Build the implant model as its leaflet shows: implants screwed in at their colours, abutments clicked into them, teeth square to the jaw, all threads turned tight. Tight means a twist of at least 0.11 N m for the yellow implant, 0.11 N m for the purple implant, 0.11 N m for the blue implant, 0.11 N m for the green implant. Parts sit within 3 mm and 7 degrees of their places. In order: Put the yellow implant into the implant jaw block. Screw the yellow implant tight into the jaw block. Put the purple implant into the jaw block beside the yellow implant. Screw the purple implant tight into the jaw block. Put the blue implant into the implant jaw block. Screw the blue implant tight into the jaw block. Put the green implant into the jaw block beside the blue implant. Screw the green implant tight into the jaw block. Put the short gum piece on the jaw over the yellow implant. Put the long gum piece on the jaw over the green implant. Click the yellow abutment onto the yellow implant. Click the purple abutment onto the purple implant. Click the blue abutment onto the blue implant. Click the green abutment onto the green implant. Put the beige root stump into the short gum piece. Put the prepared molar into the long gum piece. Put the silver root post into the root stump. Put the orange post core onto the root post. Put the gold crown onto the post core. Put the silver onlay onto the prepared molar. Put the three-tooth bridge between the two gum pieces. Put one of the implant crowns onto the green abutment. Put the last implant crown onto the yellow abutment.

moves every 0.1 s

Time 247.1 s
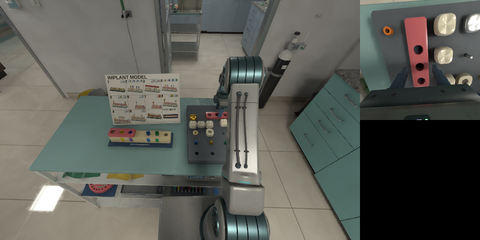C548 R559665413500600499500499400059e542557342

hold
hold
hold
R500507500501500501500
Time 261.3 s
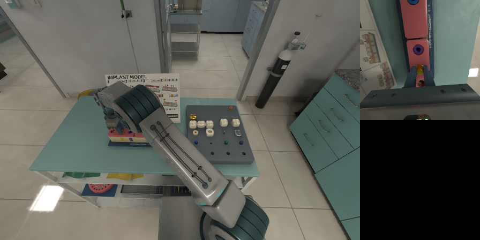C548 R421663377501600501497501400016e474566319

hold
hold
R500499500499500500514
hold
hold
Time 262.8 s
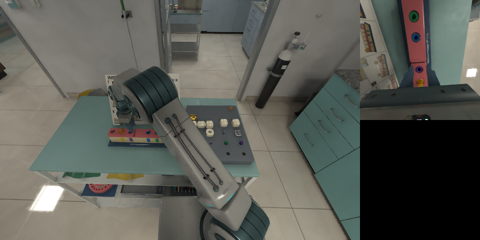C548 R438655375500600500497500400030e486551315

R558500495
R558500495
R558500495
R558499495
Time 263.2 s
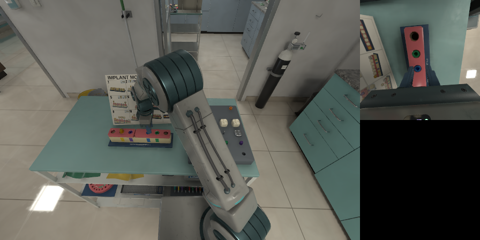C548 R464655373500600500497500400030e498542313

R558499495
R558499495500500500500e526486493
R558500495e525487493
R558500495
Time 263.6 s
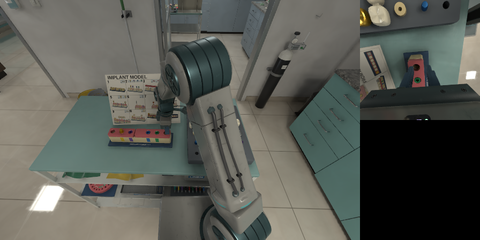C548 R487655371500600500498500400030e509535311

R558500495
R559500495
R558500495
R558500495
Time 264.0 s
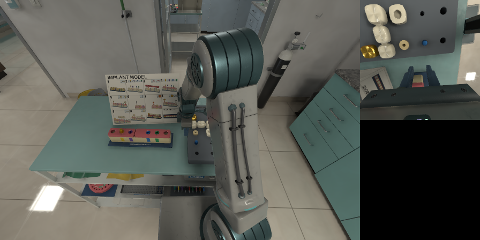C548 R508655369500600500498500400030e520532310

R558500495500500500500
R558499495
R558499495
R558500495e520498500
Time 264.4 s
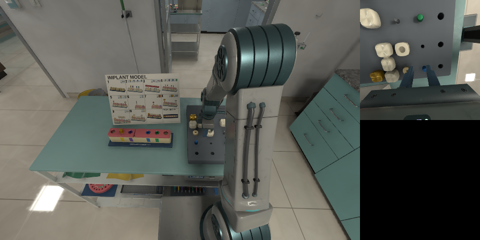C548 R534655367500600500498500400030e530530309

R558500496
R557500496
R558500495
R558501495
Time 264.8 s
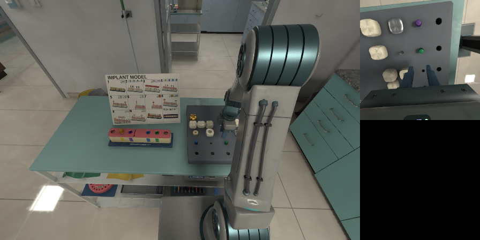C548 R554655365500600500498500400030e539530310

R557503496501500500500
R552510496
R545518496
R530524498
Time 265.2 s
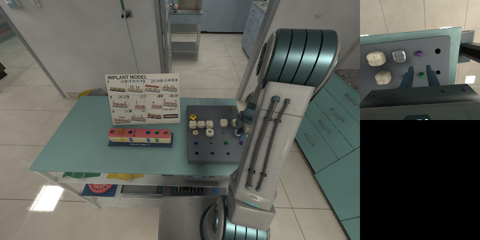C548 R578658363500600500498500400030e549533314

R516525499
R505517499
R501507499e499504507
hold
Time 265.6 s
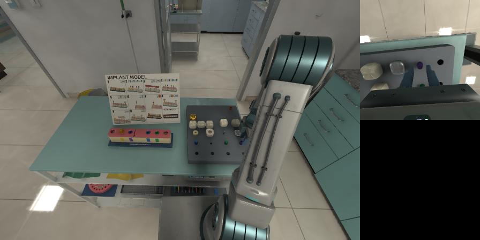C548 R583665363500600500498500400030e553537318

hold
hold
R500506500
R500513500
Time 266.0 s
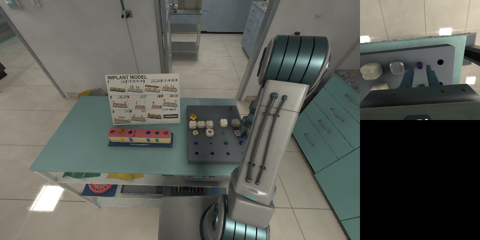C548 R582666363500600501498501400030e553537319

R500517500
R501515500
R500509500
R500504500
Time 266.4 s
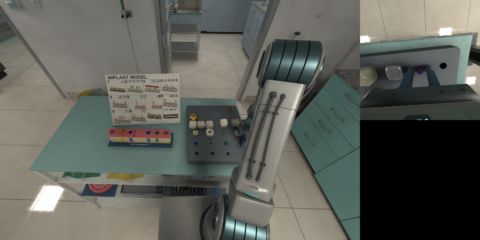C548 R583672363500600500498500400030e555540323

hold
hold
R500500500500500500470
hold
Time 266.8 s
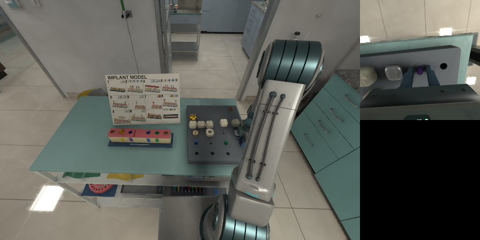C548 R583672363500600500498500400017e555540323

hold
hold
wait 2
R500487500
R498472500
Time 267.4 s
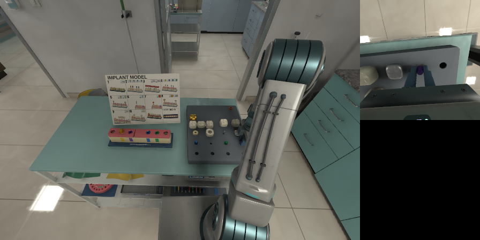C548 R583671363500600500498500400016e554540322

R492457501
R483453501
R468461503499500500500
R454475504
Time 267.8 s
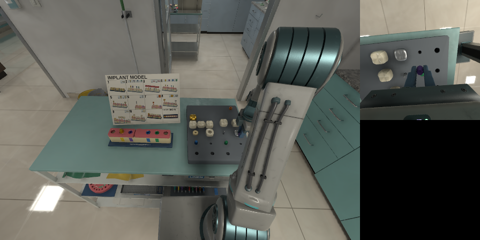C548 R574653364500600500498500400016e547531311

R444489505
R442496505
R441499505
R441500505
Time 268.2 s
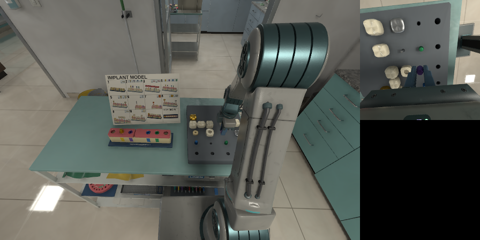C548 R550651366501600500498500400016e538529307

R441500506e475501499
R441500505
R441500505
R442500505
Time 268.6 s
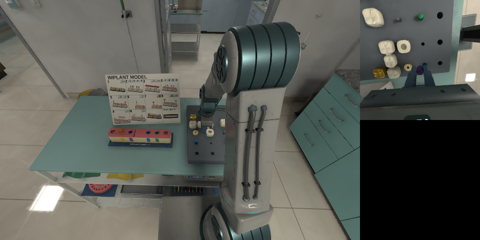C548 R527651368500600500497500400016e528529307

R442500505
R441500506
R441500505
R441500505
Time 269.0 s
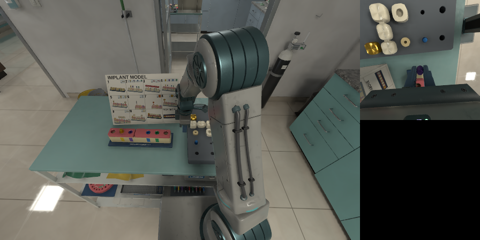C548 R503651370500600500498500400016e519531308

R441500505
R441500506e471511505
R441500506
R441500506500500500500
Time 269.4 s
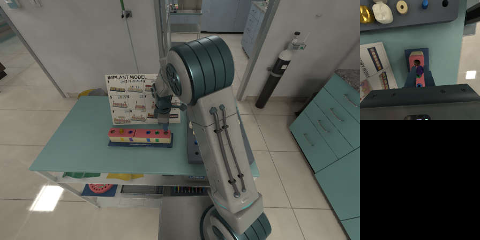C548 R479651372500600500497500400016e508535310

R442500505
R441500505
R441500505
R441501506
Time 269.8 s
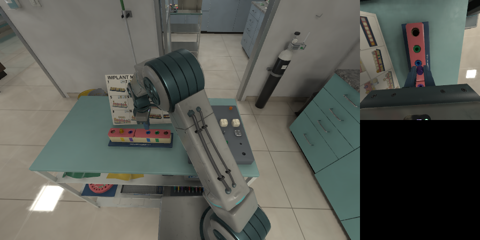C548 R456651374500600500498500400016e497542313

R442501506
R445503505
R455506504e474524505
R469510503e479520504
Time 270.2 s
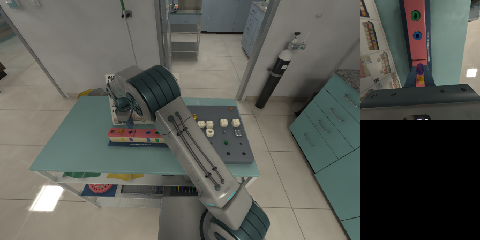C548 R436653376500600500497500400016e486552316

R484507501
hold
hold
hold
